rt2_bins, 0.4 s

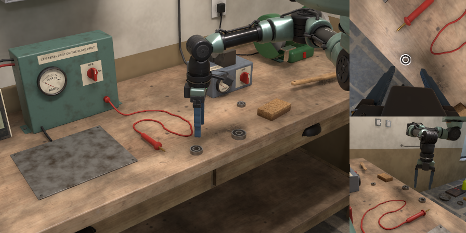R 439 -181 84, 0 0 -100, 0 -100 0, 64. Camera 293 908 720, 17 -86 -48, -98 -18 -3

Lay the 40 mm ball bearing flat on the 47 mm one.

0 132 132 107 128 128 128 51
